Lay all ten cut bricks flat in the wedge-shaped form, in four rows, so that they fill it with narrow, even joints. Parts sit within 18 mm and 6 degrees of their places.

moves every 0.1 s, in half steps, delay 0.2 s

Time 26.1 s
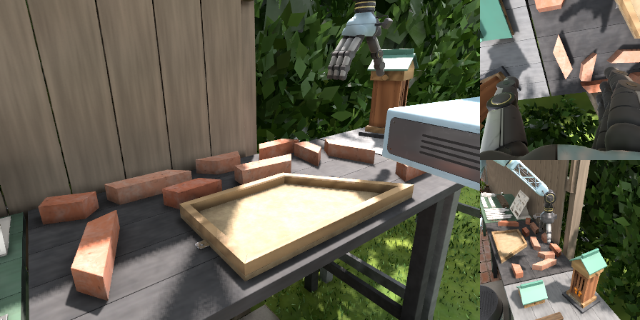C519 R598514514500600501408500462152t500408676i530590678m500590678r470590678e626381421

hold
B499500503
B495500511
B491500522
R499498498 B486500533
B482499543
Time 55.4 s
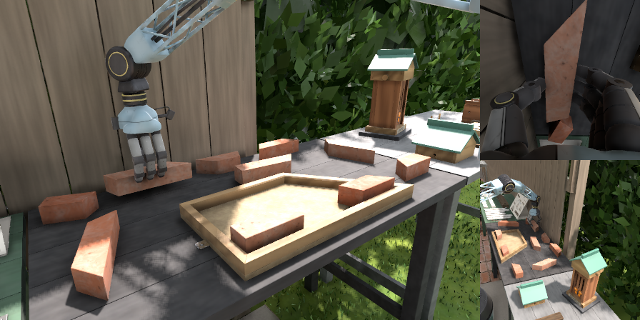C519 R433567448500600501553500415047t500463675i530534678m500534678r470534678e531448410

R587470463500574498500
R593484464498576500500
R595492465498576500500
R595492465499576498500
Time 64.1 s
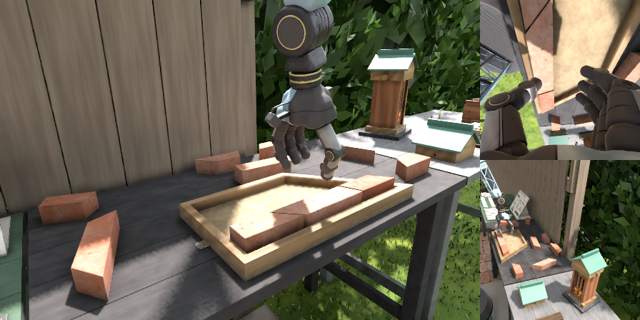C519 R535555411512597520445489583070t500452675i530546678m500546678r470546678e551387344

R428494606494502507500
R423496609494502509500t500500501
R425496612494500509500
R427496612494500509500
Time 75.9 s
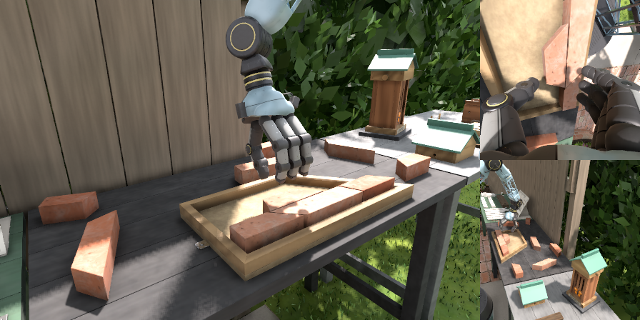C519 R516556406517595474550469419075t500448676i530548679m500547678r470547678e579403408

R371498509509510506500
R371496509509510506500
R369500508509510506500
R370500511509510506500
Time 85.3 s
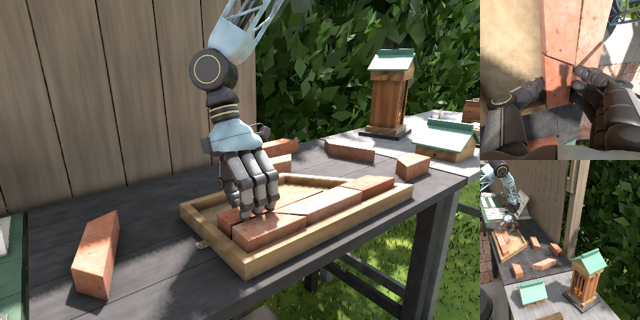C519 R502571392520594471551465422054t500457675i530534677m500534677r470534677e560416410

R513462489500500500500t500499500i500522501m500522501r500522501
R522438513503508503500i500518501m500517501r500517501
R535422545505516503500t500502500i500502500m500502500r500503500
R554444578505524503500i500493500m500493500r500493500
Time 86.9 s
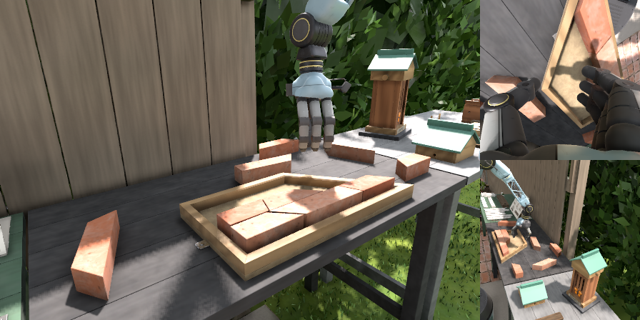C519 R548554451499598481494481402074t500451676i530548678m500548678r470548678e602399410

R571498603509528498500
R569498602509528498500
R571498603509530496500
R571498601509530496500
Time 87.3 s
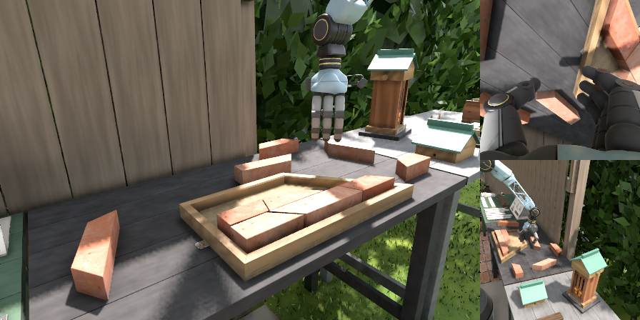C519 R564554474496599488472487405074t500451676i530548678m500548678r470548678e609401413

R569502600509530496500
R569510602509530496500
R565522599509528496500
R558534585509524496500
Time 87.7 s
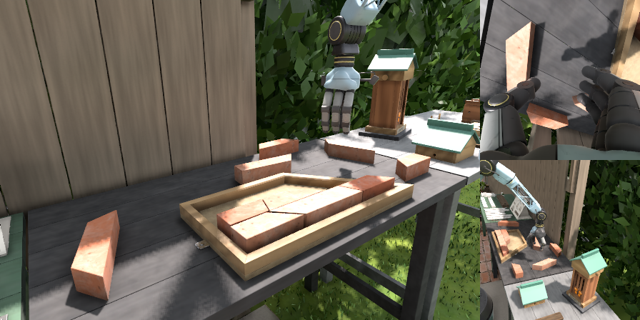C519 R580554495497600494451493413074t500451676i530548678m500548678r470548678e613406419

R548542569507520496500
R532538548505512497500
R517530531
R507516512
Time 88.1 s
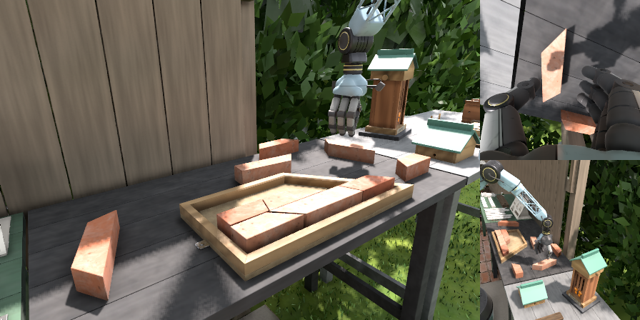C519 R593561512499600498437498423074t500451676i530548678m500548678r470548678e615416427

R501504502502500499500
hold
hold
hold
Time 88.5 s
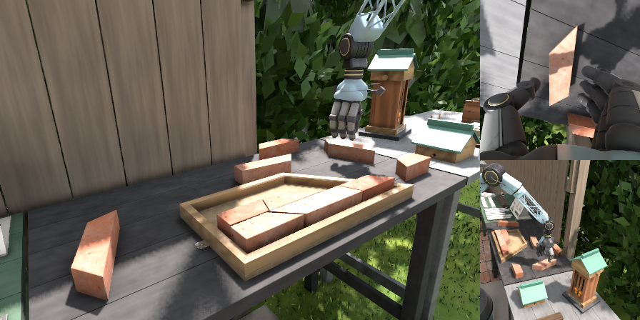C519 R595564515500600500436500423074t500451676i530548678m500548678r470548678e616420430

R498514500t500502500i500498500m500498500r500498500
R496528499t500505500i500495500m500495500r500495500
R496540499
R498542500502500499500t500505500i500495500m500495500r500495500
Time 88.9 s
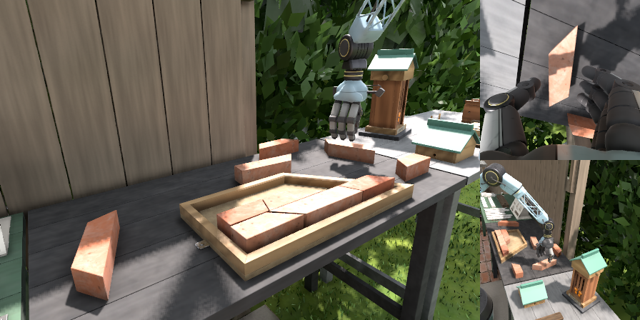C519 R594566515500600500436500423073t500451676i530547678m500547678r470548678e615420431

R500538500t500505500i500495500m500495500r500495500
R500530500t500505500i500495500m500495500r500495500
R500518500t500505500i500495500m500495500r500495500
R500506500t500505500i500495500m500496500r500495500
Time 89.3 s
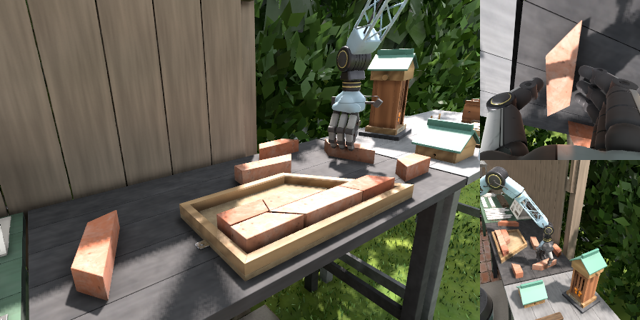C519 R594575515501600500436501423062t500456676i530541678m500542678r470542678e614425434

Rt500505500i500495500m500496500r500495500
Rt500505500i500495500m500496500r500495500
Rt500501500i500500501m500496500r500495500
Rt500501500m500501500r500500501
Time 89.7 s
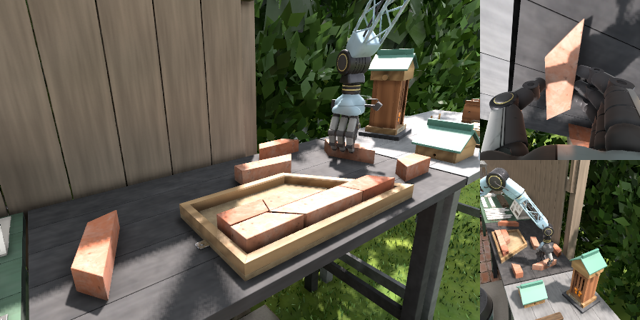C519 R594576515501600501436501423052t500462676i530536678m500537678r470536678e614426435

Rt500513497i500494499m500495499r500495499
Rt500525493i500487497m500489498r500489497
Rt500533488i500482495m500483496r500483495
R500500498
Rt500532489i500482496m500483496r500482496
hold
R500486498
R500464498
R499428498500504500500
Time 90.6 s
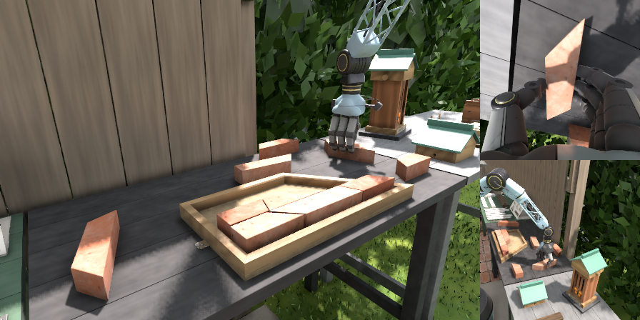C519 R594576515501600500436501423047t500464676i530535678m500535678r470535678e614426435

R496388491502512499500
R483388465505528497500
R463418428506552493500
R453456403504564491500
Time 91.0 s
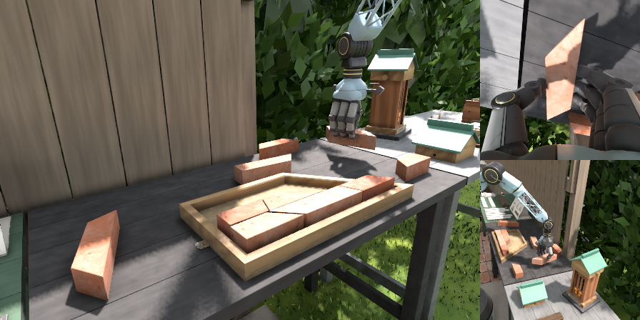C519 R594560514501600502431502427048t500464676i530535678m500535678r470535678e614418429

R451478400504564491500
R455488403504560491500
R455492403502558490500
R453492403500558490500
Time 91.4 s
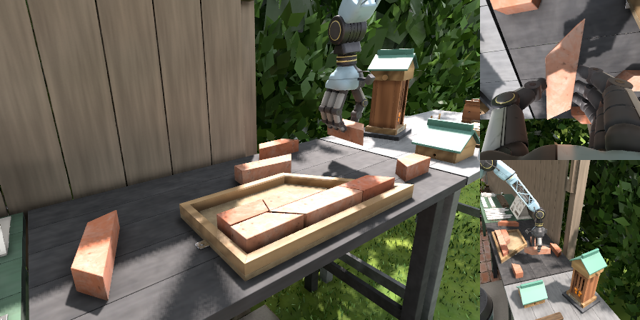C519 R584552495508600504407509465047t500464676i530535678m500535678r470535678e599402414

R453492403498560489500
R453492401498564489500
R450492396497566487500
R447492391495568486500
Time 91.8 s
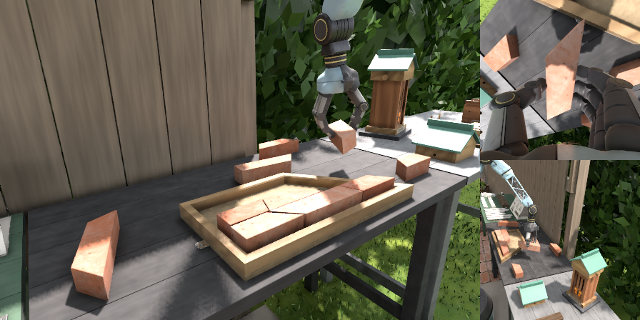C519 R573551474515599499402515509047t500464676i530535678m500535678r470535678e584396402

R446494387494570488500
R448498387492570490500
R452504396492564492500
R457516410492556492500
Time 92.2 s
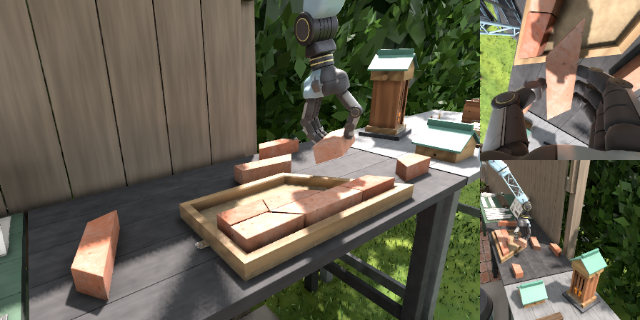C519 R562551450520597487420524556047t500464676i530535678m500535678r470535678e571394391

R465520428493540494500
R476520451
R487512474498504501500
R496504489
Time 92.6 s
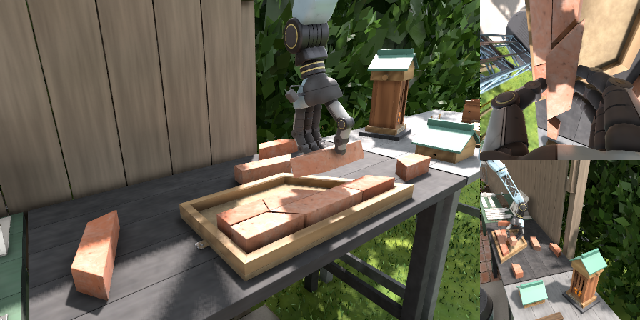C519 R553555432518595476446530579047t500465676i530536678m500535678r470535678e564394386

R500498498
R500496500500500500500
hold
hold
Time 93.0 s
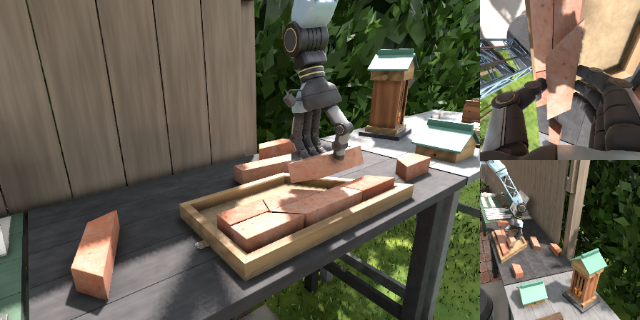C519 R552557430517595475446530579047t500465676i530536678m500535678r470535678e563395386

hold
R498502501
R496510501498502500500
R496524501
R498536501t500531489m500482496r500481495
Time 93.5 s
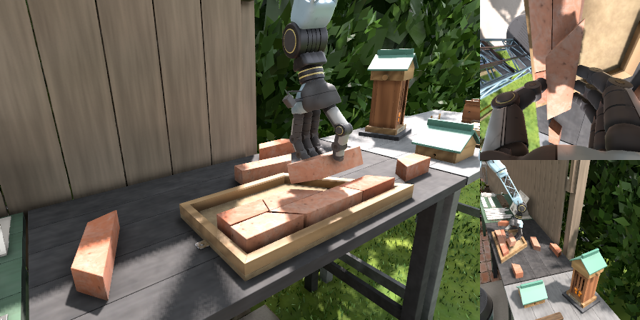C519 R551558430517595475446530579047t500465676i530536678m500535678r470535678e562395386

R500540500
R502538499
R503532497
R503522497
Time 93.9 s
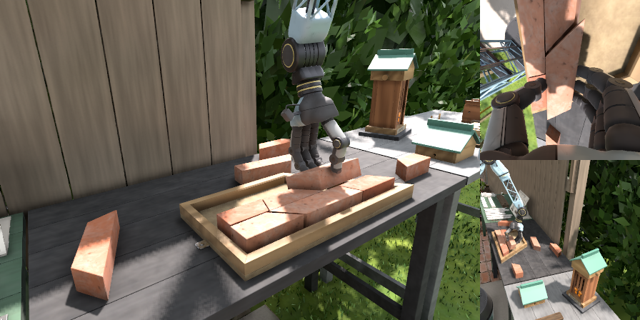C519 R551566430517595474447531579047t500465675i530536678m500535678r470535678e559400391

R500514498
R500506500
R500500500
hold
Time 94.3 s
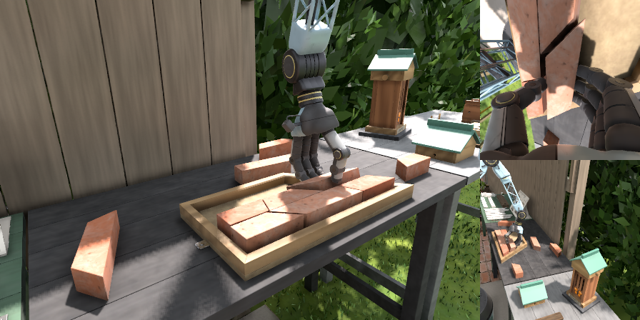C519 R551572430517595474447531579047t500465675i530536678m500535678r470535678e557404394

hold
R500502500t500516496i500491498m500491498r500490498
Rt500501500i500499500m500499500r500499500
R501502496t500499500i500501500m500501500r500501500
R503502495500500500500
R507498489t500501499i500502500m500502500r500502500
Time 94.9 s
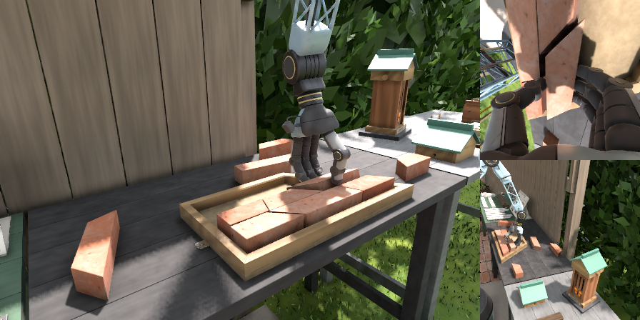C519 R551572430517595475447530579049t500463676i530536678m500535678r470535678e556404394

R509496488t500501499
R509496486t500497499i500505500m500505500r500505500
R512498484t500492500i500508500m500508500r500508500
R511500486t500489501i500510500m500511500r500510500
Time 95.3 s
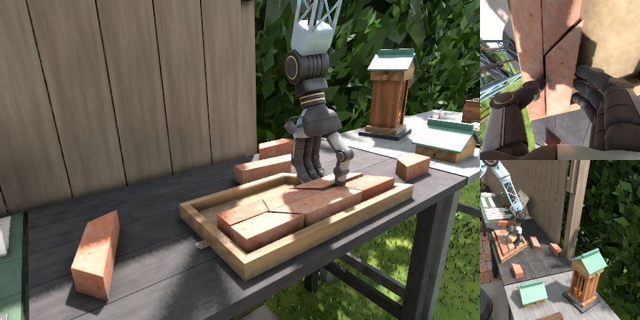C519 R553572428517595475447530579052t500461676i530537678m500537678r470537678e557403394

R509496488t500487501i500512500m500513500r500513500
R506476493t500487500i500514499m500515499r500515499
R499452504500500500500t500487500i500516499m500515500r500517499
R493428529505500503500t500487500m500511500r500512500
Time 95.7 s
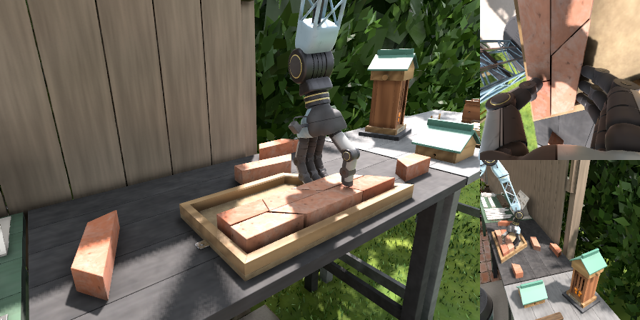C519 R554571425516595475447530579072t500453676i530548679m500548678r470548678e558402392

R487420556509500506500t500490500i500506500r500506500
R480444586510500509500m500501500r500501500
R474478611514500509500r500499500
R471498625514500509500
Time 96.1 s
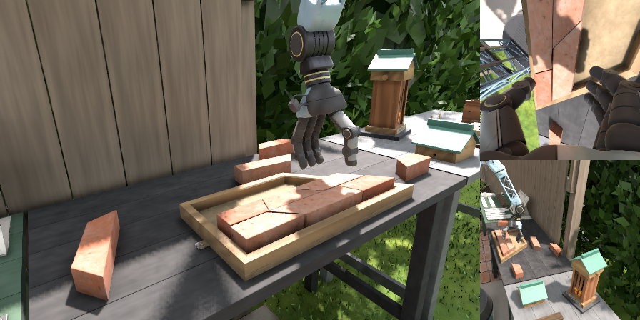C519 R553557431514597479446526580101t500439676i530563678m500563678r470563678e564394385

R471498625516500510500
R471498623516500512500
R471498623516500512500
R471498625518500512500
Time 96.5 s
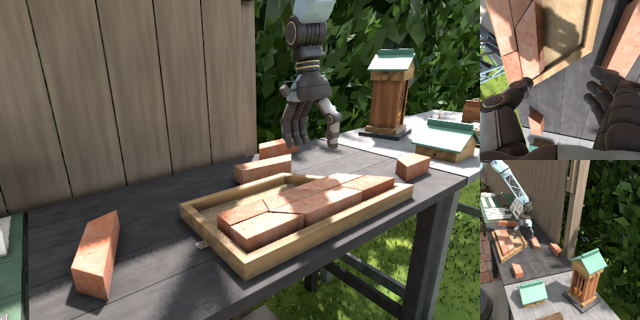C519 R548554457508599489445514582103t500436676i530563678m500563678r470563678e565398392

R471498623518500512500
R471498623518500512500
R471502623518498512500
R472516621518500512500
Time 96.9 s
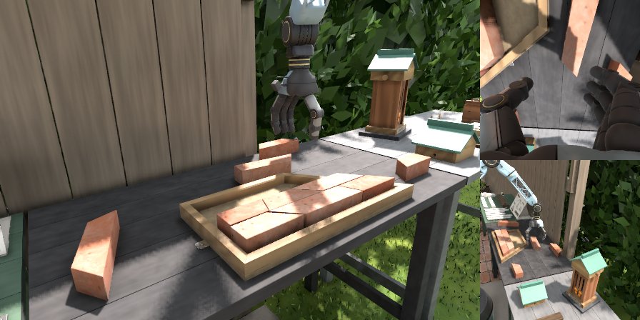C519 R543553483500600500445500583103t500436676i530563678m500563678r470563678e566405403

R473532617518500512500
R474546601516500510500
R481552580512500509500
R487546555509500506500
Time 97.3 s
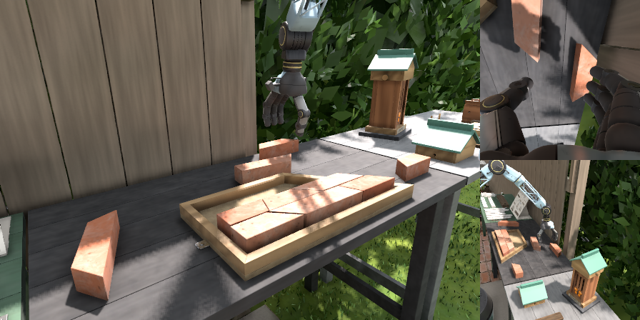C519 R537556510492599511445486582103t500436676i530563678m500563678r470563678e567415415

R492534533
R495518513
R499506504
hold
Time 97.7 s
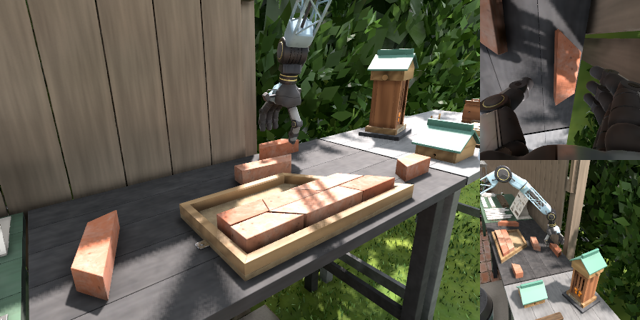C519 R535565523489598516445480581103t500436676i530563678m500563678r470563678e567426423

hold
hold
hold
R498508500
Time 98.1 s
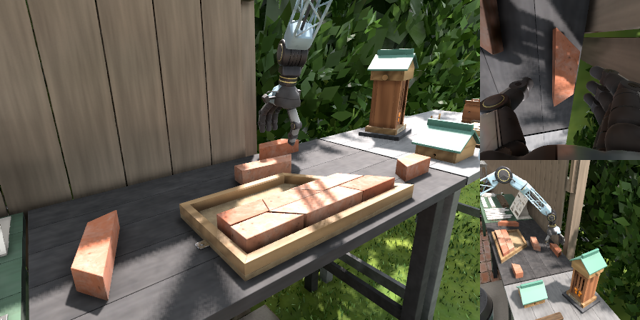C519 R535566523488598517445479581103t500436676i530563678m500563678r470563678e567427424

R498520501
R500532502
R500540502
R500546502
R500546498
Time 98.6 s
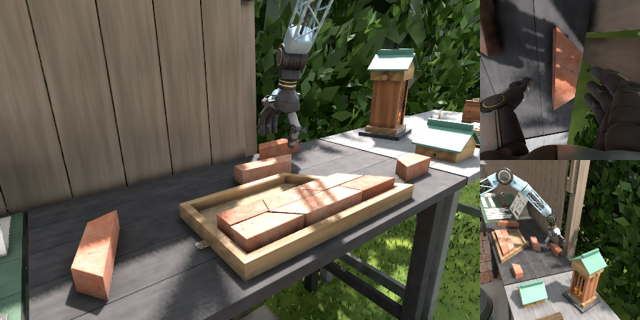C519 R534570524489598517445479581103t500436676i530563678m500563678r470563678e567429425

R506528491
R512508482
R519498472
R523500462
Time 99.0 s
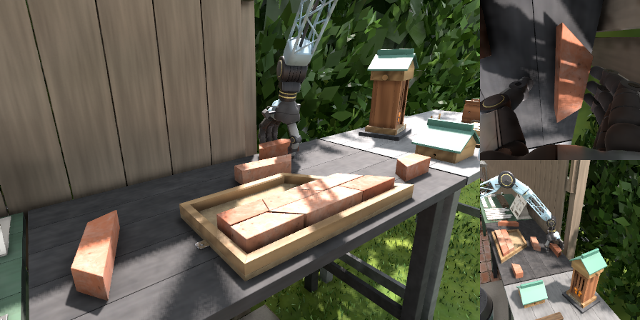C519 R535579523489598517445480581103t500436676i530563678m500563678r470563678e566434428

R525502463i500496501
R522504468i500494501m500494501r500494501
R512502482i500494501m500494501
R506504491i500493501m500493501r500493501
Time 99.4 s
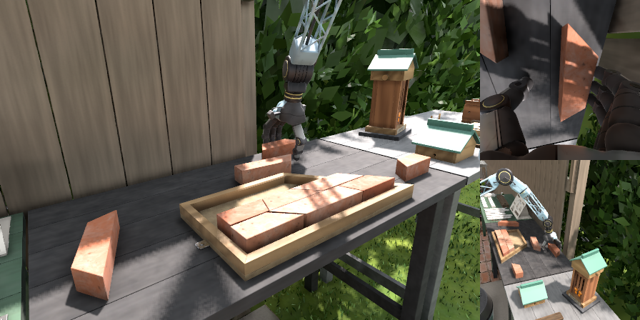C519 R539578517488598518445478581107t500436676i530566678m500567678r470567678e569429426

R496502507i500494500m500494500r500494500
R490500518i500496500m500495500r500495500
R491500514i500500499m500499500r500499500
Ri500502500m500502500r500502500
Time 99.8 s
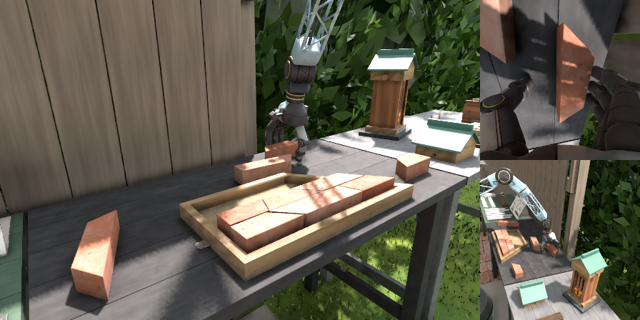C519 R539579516488598517445479581102t500436676i530561679m500561678r470562678e569428426

R500498500i500503500m500503500
Rr500502500
hold
hold
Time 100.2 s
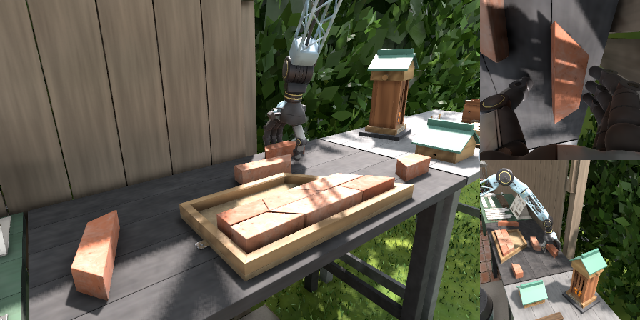C519 R538579518488598517445479581103t500435676i530562678m500561678r470561678e569430426

R498496501497500497500t500505500i500497500m500497500r500497500
R496494501495498497500t500506500i500496500m500495500r500495500
R494496501495498497500i500495500e480510497
R496498501495500495500i500495500m500495500r500495500e480512497
R495498505495500495500i500495500m500495500r500495500e485514501
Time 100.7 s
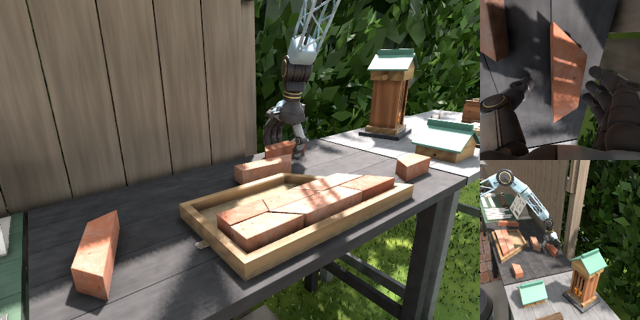C519 R538578518490598515444482581098t500438676i530560678m500560678r470560678e568430426

R497498505495500497500i500495500m500495500r500495500
R497496505495498497500t500502500i500495500m500495500r500495500
R495496505495498495500t500503500i500495500m500495500r500495500
R497496505495500495500t500504500i500495500m500495500r500495500
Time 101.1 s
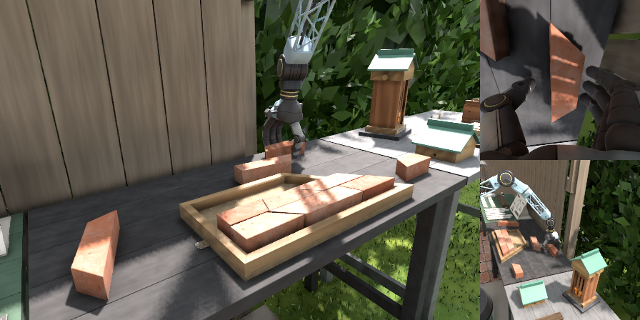C519 R537578519492599511444487582090t500441676i530555678m500554678r470554678e564433426

R497496505493500494500t500504500i500495500m500495500r500495500
R496496507495500497500t500504500i500495500m500495500r500495500
R497498505495498497500t500505500i500495500m500495500r500495500
R499498504495498497500t500505500i500495500m500495500r500495500
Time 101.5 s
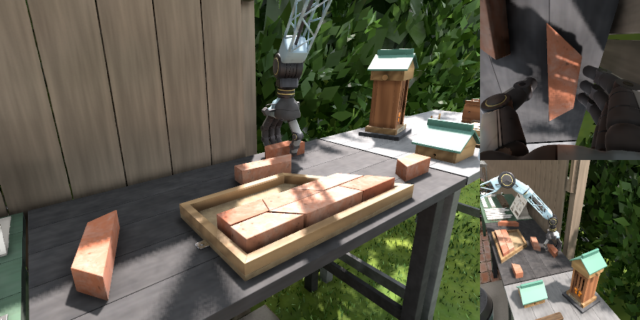C519 R536577520496600507443492582082t500444676i530549678m500549678r470549678e562436427

R500496502495500497500t500505500i500495500m500495500r500495500
R500496502495500495500t500505500i500495500m500495500r500495500
R500496502495500495500t500505500i500495500m500495500r500495500
Rt500505500i500495500m500495500r500495500
